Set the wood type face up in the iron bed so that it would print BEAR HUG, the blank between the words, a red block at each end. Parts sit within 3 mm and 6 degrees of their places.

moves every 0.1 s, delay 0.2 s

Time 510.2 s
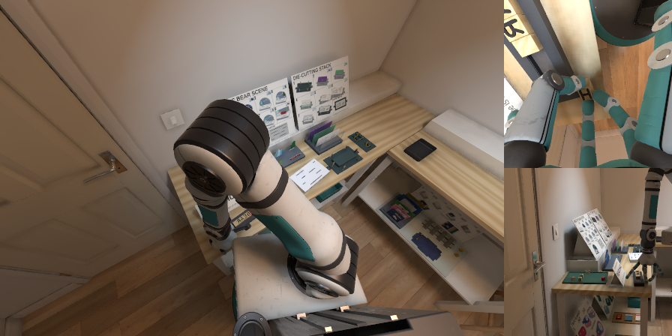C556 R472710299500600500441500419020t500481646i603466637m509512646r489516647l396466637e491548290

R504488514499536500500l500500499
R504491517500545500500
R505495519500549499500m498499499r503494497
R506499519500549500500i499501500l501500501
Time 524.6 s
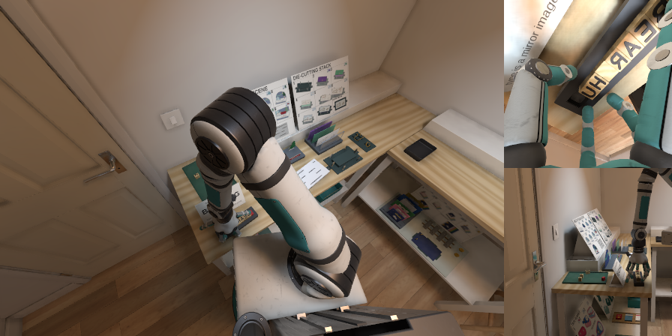C556 R473712314500600500532500405060t500462647i612464630m522531646r478530647l390464631e493551301

Rt500489500m507510500r493510500
Rt500488500m507510500r493510500
Rt500488500m508510500r493510500
Rt500488500m508510500r493510500
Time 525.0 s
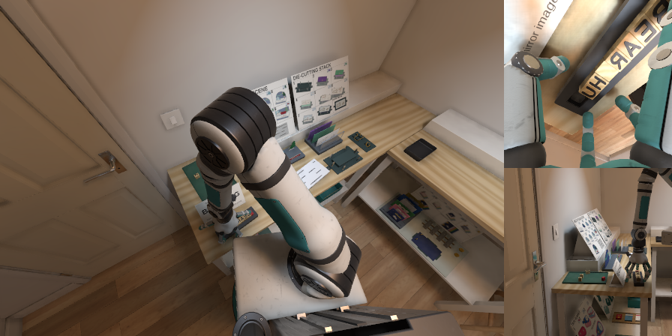C556 R473712314500600500532500405088t500448647i612463630m530542646r470541647l387464629e493551301

Rt500489500m507510500r493510500
Rt500490500m506509500r493509500
Rm504505500
hold
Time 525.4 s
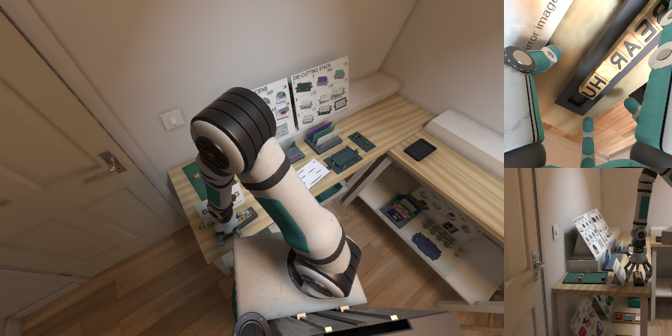C556 R473712314500600500532500405116t500434647i613463629m539554647r462553647l387464629e493551301

hold
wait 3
R501498500
R501497500
R501494499
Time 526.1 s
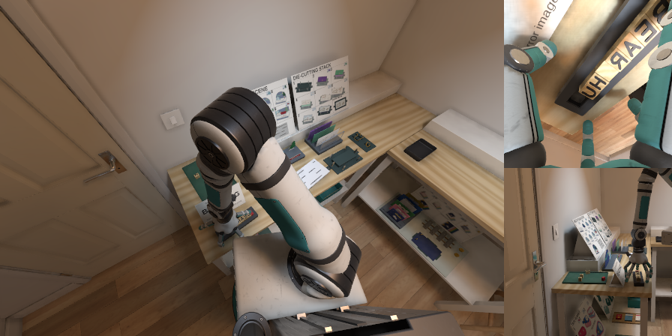C556 R473712314500600500532500405126t500429647i613463629m542557647r458557647l387464629e493551301

R501491499
R501488499
R501486500500501500500
R501476502500507501500
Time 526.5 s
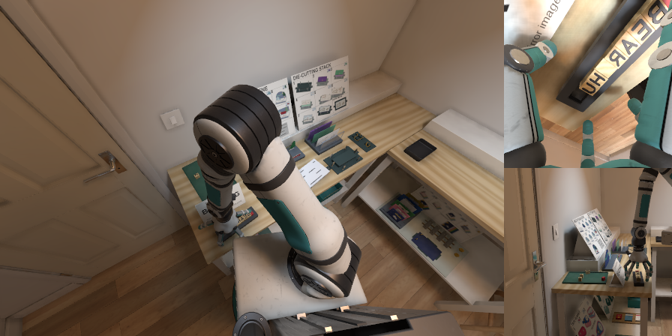C556 R473710314500600500532500405126t500429647i613463629m542557647r458557647l387464629e495549299

R501465505500514501500
R500458510500522501500
R498457514500529501500
R495460520500536501500
